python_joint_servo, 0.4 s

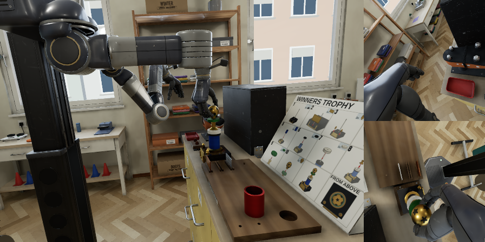R joints 0 88 -85 70 87 -94 -149, 500 72 222, 46 39 -80, -62 -50 -60, 43, tips 15 17 125, 24 73 125, 6 75 126, -10 40 65, -22 39 59. L joints 8 40 33 123 -24 -116 -17, 375 430 261, 0 0 -100, -72 -69 0, 96, tips 15 12 123, 21 -106 124, 4 -106 125, -13 -107 122, -28 -104 102. Torso joints 707. Base. Camera 287 -770 361, 9 98 -20, 99 -11 -7
right.servo_j([-0.005, 1.543, -1.476, 1.228, 1.514, -1.645, -2.599])
right.gripper.move(0.043)
right.move_thumb(0.015, 0.017, 0.125)
right.move_index(0.024, 0.073, 0.125)
right.move_middle(0.006, 0.075, 0.126)
right.move_ring(-0.010, 0.040, 0.065)
right.move_little(-0.022, 0.039, 0.059)
left.servo_j([0.144, 0.697, 0.581, 2.144, -0.421, -2.026, -0.297])
left.gripper.move(0.096)
left.move_thumb(0.015, 0.012, 0.123)
left.move_index(0.021, -0.106, 0.124)
left.move_middle(0.004, -0.106, 0.125)
left.move_ring(-0.013, -0.107, 0.122)
left.move_little(-0.028, -0.104, 0.102)
torso.move(0.707)
base.move(0.000, 0.000, 0.000)

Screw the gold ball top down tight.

right.servo_j([-0.071, 1.546, -1.474, 1.167, 1.510, -1.645, -2.124])
right.gripper.move(0.025)
right.move_thumb(0.017, 0.035, 0.121)
right.move_index(0.023, 0.066, 0.124)
right.move_middle(0.006, 0.066, 0.123)
right.move_ring(-0.010, 0.040, 0.062)
right.move_little(-0.021, 0.040, 0.056)
left.servo_j([0.146, 0.702, 0.580, 2.143, -0.423, -2.029, -0.299])
torso.move(0.706)
